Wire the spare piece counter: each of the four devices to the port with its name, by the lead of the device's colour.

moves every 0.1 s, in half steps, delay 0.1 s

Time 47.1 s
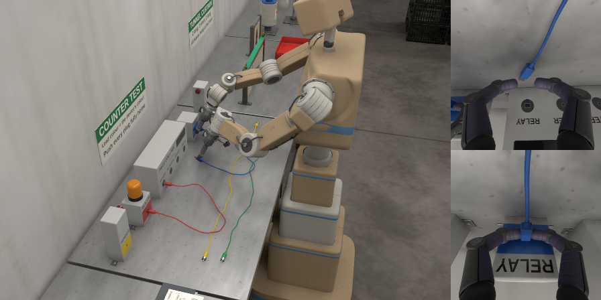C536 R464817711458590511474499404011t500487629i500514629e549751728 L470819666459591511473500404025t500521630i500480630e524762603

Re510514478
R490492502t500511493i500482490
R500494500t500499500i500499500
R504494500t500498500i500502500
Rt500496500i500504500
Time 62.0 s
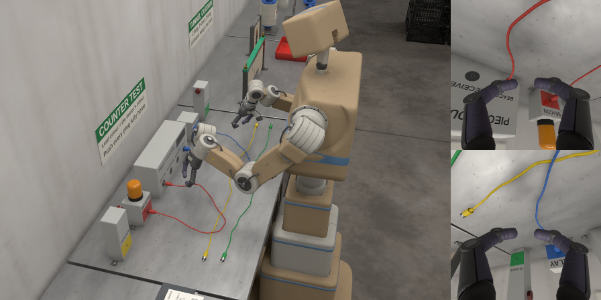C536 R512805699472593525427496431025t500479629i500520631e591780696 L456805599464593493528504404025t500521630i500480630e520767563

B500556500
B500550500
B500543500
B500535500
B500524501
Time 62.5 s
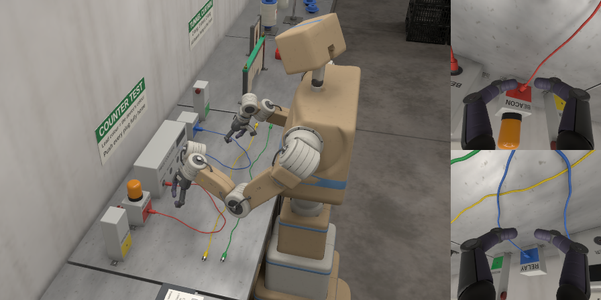C536 R505805672472593525427496431025t500479629i500520631e583780667 L449805572464593494528504404025t500521630i500480630e512767534

B500512501
hold
hold
hold
hold
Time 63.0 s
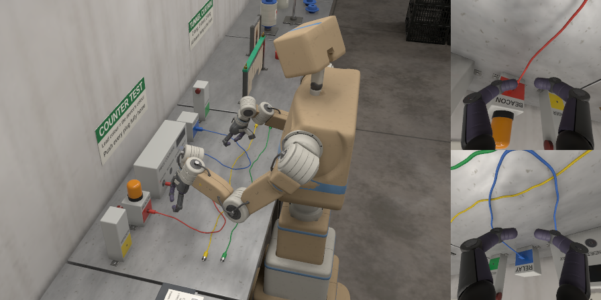C536 R503805668472593524427496431025t500479629i500520631e581780660 L448804568464593493528504404025t500521630i500480630e510767528

hold
R502492496 L502492496
R503480499e498484495 L503480499e499484493
R503462499e497466492 L502462501e499468487
R501450498e494458493 L501450498e499458488
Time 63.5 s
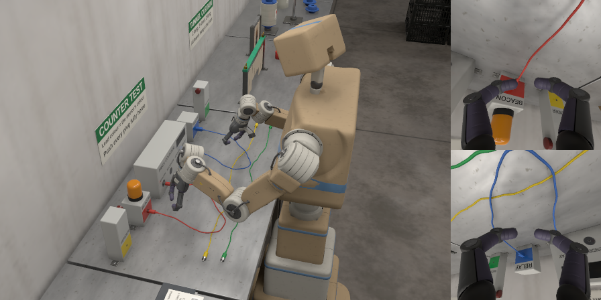C536 R503802668472593524427496431025t500479629i500520631e581779660 L448802568464593493528504404025t500521630i500480630e510766527

R501448498e492458494 L503448497e500458496
R501450498e494460493 L503450497e500458496
R503458499e498460495 L501458498e497460492
R503470499e503462497 L501472498e496462489
Re503478497 Le498478490
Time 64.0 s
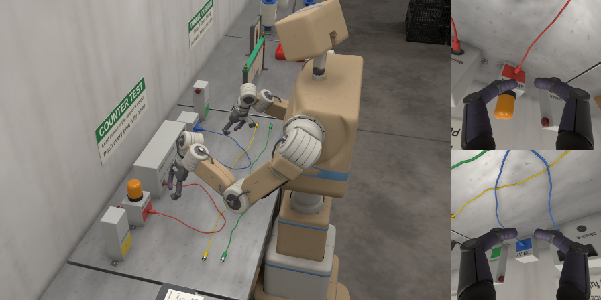C536 R503790668472593525427496431025t500479629i500520631e580767658 L448789568464593493528504404025t500521630i500480630e511755525

L503496497
hold
hold
hold
R512504518500510500500 L510506487500492500500
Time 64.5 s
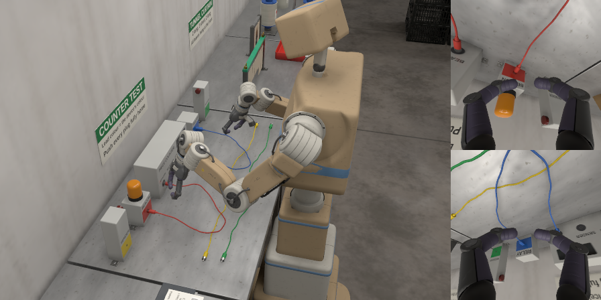C536 R503789668472593525427496431025t500479629i500520631e581764658 L448789568464593493528504404025t500521630i500480630e511753524

R522516540498522499500 L523516473501480498500
R535526565496532498500 L535526456503470497500
R541532586495540498500 L544536445502462496500
R544534594495546496500 L545540441502458495500
R546532594497546497500 L545540441502458495500
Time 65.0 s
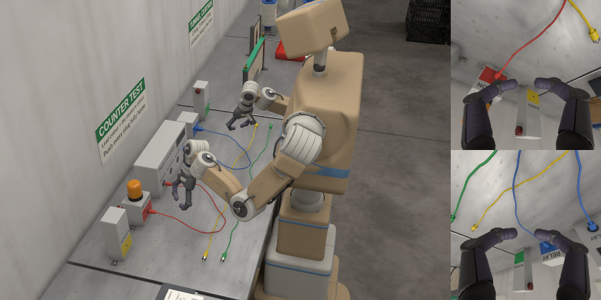C536 R511796684481594527412495454025t500479629i500520631e586764659 L456796558469594486551504414025t500521630i500480630e516757518

R547532597497546497500 L544540439502458495500
R547534597497548497500 L547540438502458496500
R545532596497548497500 L546540440502458496500
R545532596497548497500 L547540438502458495500
R543534595497546497500 L544540439502458495500
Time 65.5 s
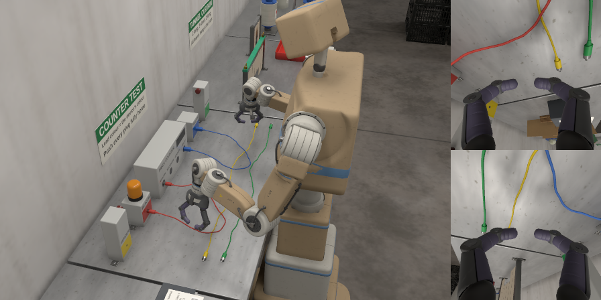C536 R524806711497596528400498497025t500479629i500520631e585763663 L469808541480596478581503441025t500521630i500480630e526762507

R542536593497542497500 L543540442501460494500
R538536578499532497500 L538536449500466496500
R530530557500518500500 L530528463501474498500
R519526537 L520520474501480498500
R510520517 L513514481501486498500
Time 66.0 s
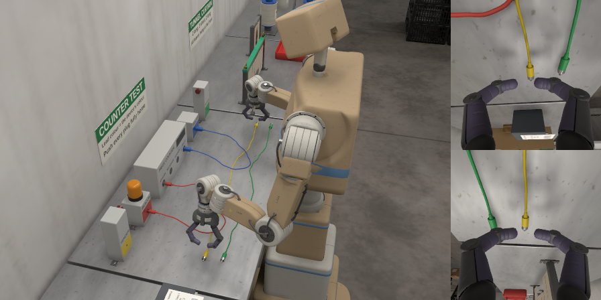C536 R534817732506597524403500525025t500479629i500520631e579761670 L479818528492596475595500470025t500521630i500480630e535765499

R505510504503500499500 L506506492
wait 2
L501498498
hold
R501496498
hold
L499498497
hold
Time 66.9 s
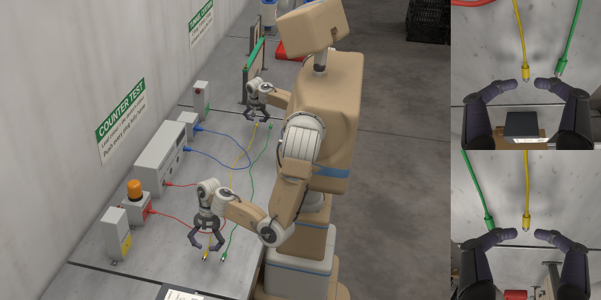C536 R535819734507597525403500525025t500479629i500520631e578760670 L479819527493597475597500474025t500521630i500480630e536765498

hold
hold
R501512503512500499500 L502514495490500502500
R500526504522500494500 L502530490480498506500
R501530503522500494500 L500532489477498507500
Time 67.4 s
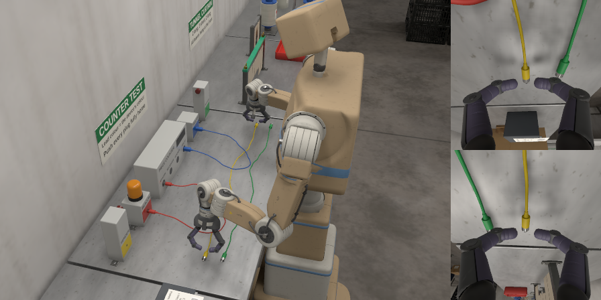C536 R535822734508595531403500525025t500479629i500520631e579760671 L479822526492595470597500474025t500521630i500480630e534764498

R501526498517500496500 L501528494482500505500
R503518497512500499500 L501520498490500502500
R503512497504500500500 L501512498
R501504498 L503506499
Rt500500501
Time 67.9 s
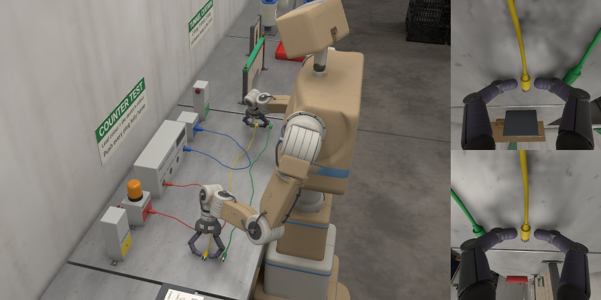C536 R535827735511591541403500526025t500479629i500520630e582760672 L479827525489590459597500475024t500520630i500480630e527762497

Li500500501
Lt500501501
Rt500505501i500496501 Lt500496501i500504501
hold
Ri500495500 Li500504501
Rt500502500i500495500 Lt500498501i500504501
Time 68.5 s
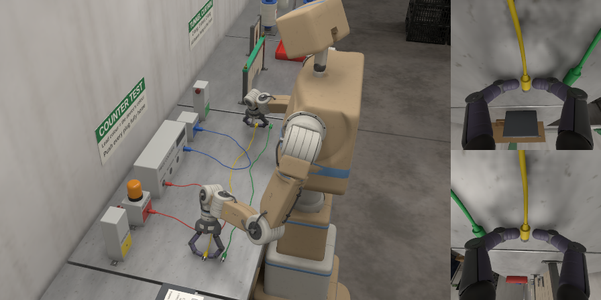C536 R535827735511591541403500526017t500484630i500517630e582760672 L479828525489591459597500475017t500517629i500483630e527762497

Rt500502500i500495500 Lt500498501i500504501
Rt500502500i500496500 Lt500498501i500505501
Rt500501499i500495498 Lt500500501i500500501
Rt500509494i500484490 Lt500495496i500511494
Rt500516489i500475481 Lt500487491i500521485
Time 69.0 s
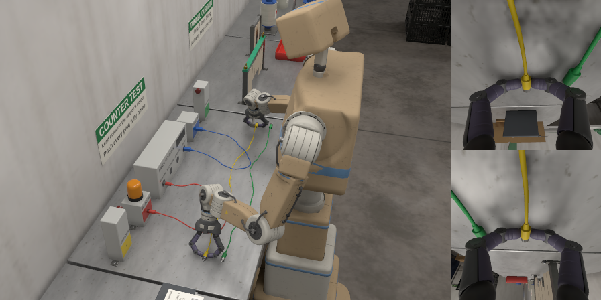C536 R535828735511591541403500526011t500485629i500512630e582760672 L479827525489591459597500475012t500515630i500487630e527762497

Rt500518488i500474479 Lt500482487i500528478
R502494496t500516491i500476484 L502496496t500483489i500526480
R503478493497498501500t500513494i500481489 L502482496504504502500t500482489i500528480
R504462486496496500500t500509496i500485492 L500462496507510503500t500483489i500526481
R507450470493492501500t500508496i500486492 L495448496508514506500t500486492i500522486
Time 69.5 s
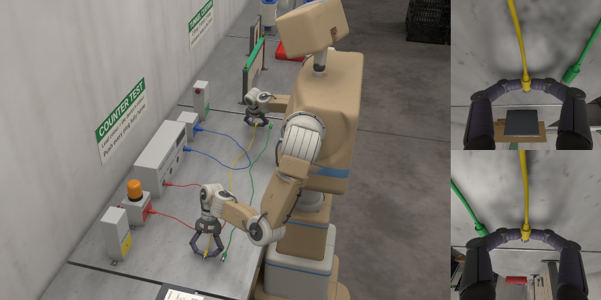C536 R535825734510591540403500525008t500487629i500512630e583760672 L479825525488591461596501473008t500513629i500488629e528763496

R509444449493486501500t500510494i500483489 L486444496510520507500t500490494i500517489
R513454416493474501500t500512492i500480487 L472448494508530508500t500489494i500518489
R515464386496464500500t500514491i500478484 L461456494502538510500t500487492i500521486
R511478376496462498500t500516489i500475481 L457466494499542508500t500485490i500523483
R502488376495464498500t500518488i500473479 L455472493498542504500t500483489i500526481
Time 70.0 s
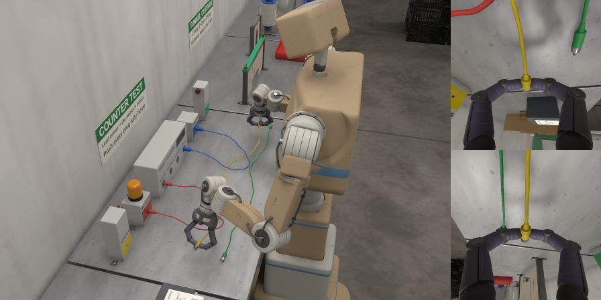C536 R537814713501593536400500502008t500487629i500512630e596762665 L471812524472592472585510448008t500513629i500489630e531762490

R493494381494464499500t500518487i500472477 L455478493497542501500t500482487i500528478
R485498380494462499500 L456482491496542500500
R479498379494460499500 L454486491494542499500
R474496381496458498500 L454486491494542499500
R462494383496454498500 L454488491494544499500
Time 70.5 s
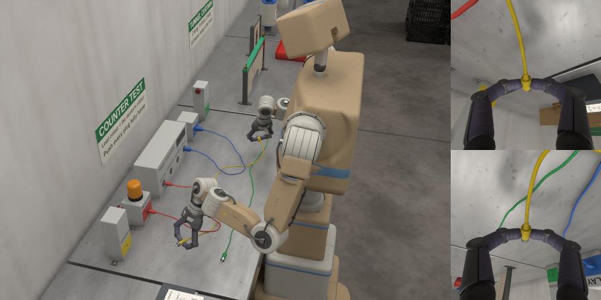C536 R533813681490595531406500467008t500487629i500512630e607760665 L458808523463591482558507419008t500513629i500488630e530762490

R451490387496452500500 L453492492494544499500
R438488396496452500500 L454494495496544500500
R425484403498450499500 L454496495496544500500
R410482417499450502500 L456498496496542500500
R401482432499454502500 L458500497498540499500e463486505
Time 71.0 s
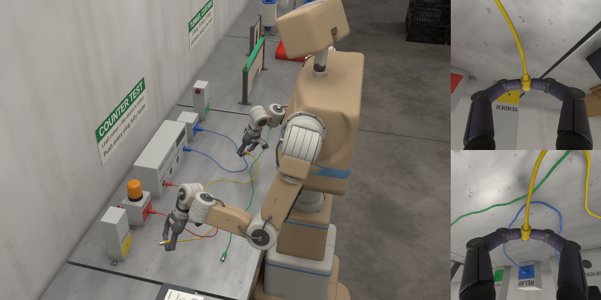C536 R516810653478595523430501429008t500487629i500512630e593762666 L445807522458591494519502402008t500513629i500488630e526761494

R394482453501458503500 L461500500498538499500e460482502
R383482468502460505500 L462500501498536499500
R383490488501466507500 L466504503498530499500
R379500501501470507500 L465508504498526499500
R385514513501476507500 L464518506499522497500
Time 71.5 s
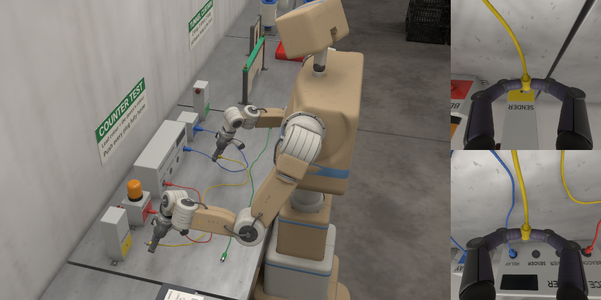C536 R488807643470594515457501410008t500487629i500512630e570763654 L434808522459591505489500401008t500513629i500488630e516757494

R392528518501482507500 L464526508499518497500
R414534521499488506500 L468528508501512498500
R438534521499492506500 L473526506500506500500
R460526515 L482518505500504500500
R475518511 L491510505
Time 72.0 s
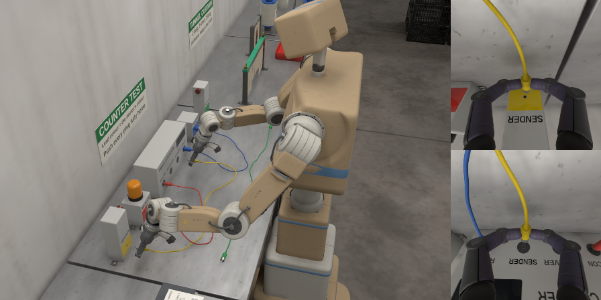C536 R461814647464593510473500404008t500487629i500512630e549755653 L424816524463592510474500403008t500513629i500488630e506750494

R490508509501500503500 L497504501
Rt500517488i500473479 L502498501
Rt500513491i500477484
Rt500510494i500482489
R504498502t500507496i500486492
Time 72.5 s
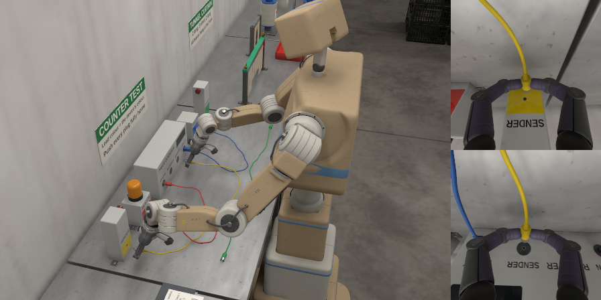C536 R457817648462592511473500404008t500487629i500512630e546753653 L423818524463592511473500404008t500513629i500488630e504749495

hold
R504498502 L504496502
R505498504 L505494502
hold
R504498502
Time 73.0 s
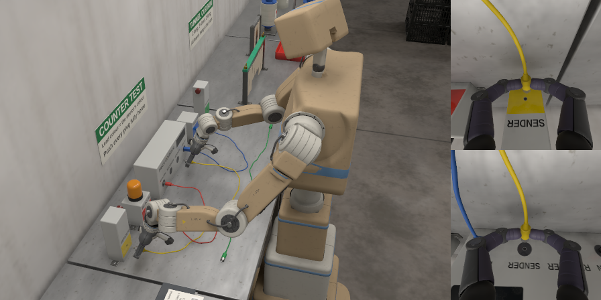C536 R457817648462592511473500404009t500486629i500511630e546753653 L423818524463592511473500404008t500513629i500488630e505749495

hold
hold
R490494502 L492494508500502500500
R480492506499498502500 L482492512499504502500
R475494507 L477494512
R475494507501500503500 L481494509
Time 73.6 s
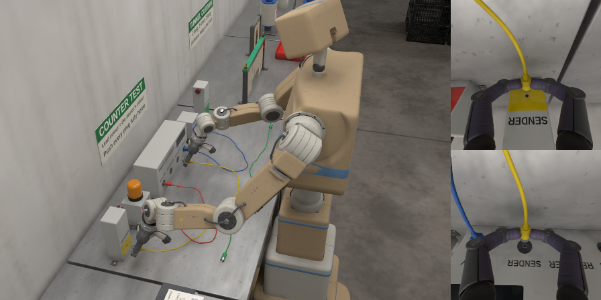C536 R454817649462592510474500403009t500486629i500511630e544751653 L420817526462592511472500404008t500513629i500488630e502748496

R482494505 L484494506
R489494504 L489494506
R492494503 L494494504
R492496503t500509495i500485491 L491492505
Rt500511493i500482488
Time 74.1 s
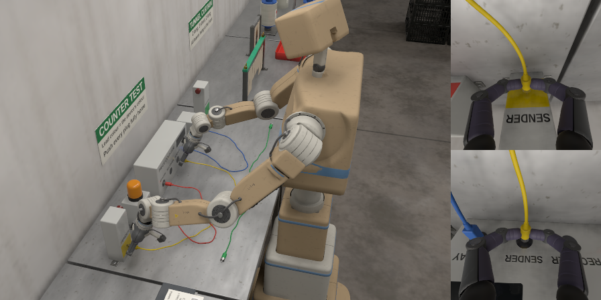C536 R450817650461591511474500404009t500486629i500511630e539748652 L416817527463592511472500404008t500513629i500488630e498744499

R497496503t500513492i500479486
Rt500515490i500476483
Rt500517489i500474480
Rt500518487i500472477
hold
R497494503t500519486i500471476 Lt500481487i500529476
R495494502i500470475 L494492504i500530475
R492494503 L491492505
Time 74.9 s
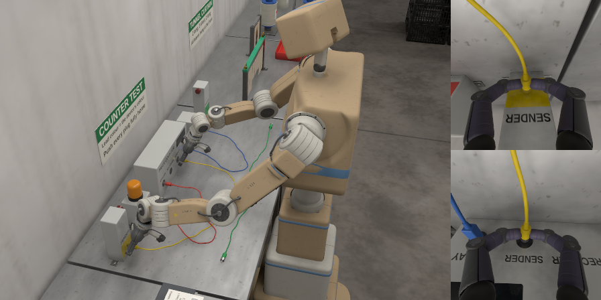C536 R449817650461591511474500404008t500487629i500512630e538747652 L416817527462592511472500404008t500513629i500488630e497744500

R489494504t500520486
R489492504 L489490506
R488492503 L487490505
R489492504 L486490507
R489492504 L486490507t500481486
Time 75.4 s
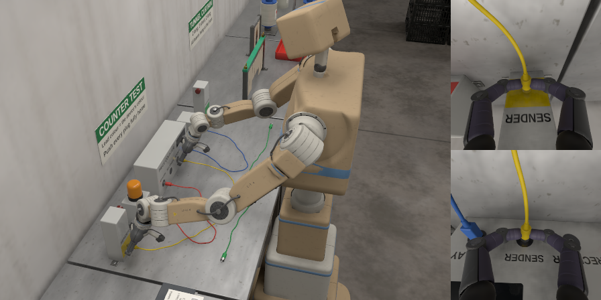C536 R448817651461592511474500404008t500487629i500512630e536745651 L415817527463592511472499404008t500513629i500488630e496742501

R489492504 L483488508
R487490505 L486490507
R485490504 L486488507
R482490505
L483488508
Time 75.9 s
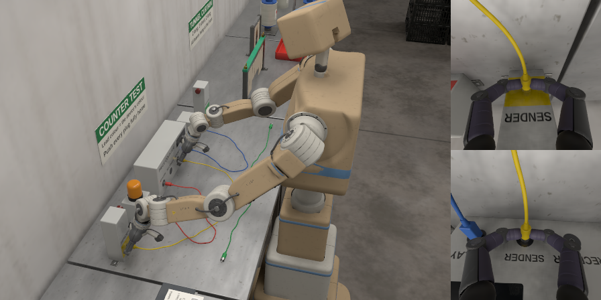C536 R448817651462592511474501403008t500487629i500512630e535744651 L414817528463592510472499404008t500513629i500488630e495741502

hold
R482490505
hold
hold
R488492503t500511493i500482489 L489490506t500490494i500518490
R495494502t500501500i500499500 L491492505t500499500i500501500
